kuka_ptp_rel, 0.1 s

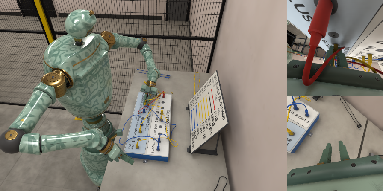R joints 81 83 -95 123 -144 45 -11, 479 -347 187, 68 18 -71, 66 -55 50, 22. L joints 52 60 -81 112 -89 45 -73, 359 135 72, -1 -74 -67, 100 -1 0, 12. Torso joints 409. Base. Camera 743 -767 1024, -30 68 -67, 92 38 -2

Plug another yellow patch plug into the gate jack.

L: PTP_REL {A1 -0.21, A2 -0.09, A3 0.08, A4 -0.23, A5 0.25, A6 -0.10, A7 -0.32}
L: GRIP(0.0)
